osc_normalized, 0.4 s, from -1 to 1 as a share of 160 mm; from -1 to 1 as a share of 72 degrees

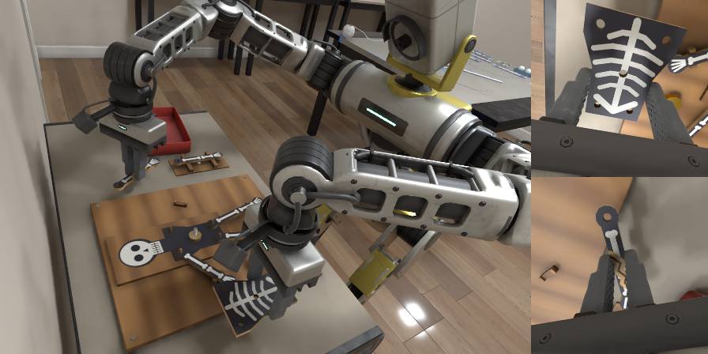R 547 -210 49, 0 0 -100, 44 -90 0, 13. L 506 145 72, 0 0 -100, -16 -99 1, 55. Base. Camera 746 327 483, -58 -56 -59, -77 61 18

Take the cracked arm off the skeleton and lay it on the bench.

[0.097, -0.304, -0.129, -0.001, -0.002, -0.148, 1.00, 0.000, 0.000, 0.000, 0.000, 0.000, 0.000, 0.18, 0.000, 0.000, 0.000]
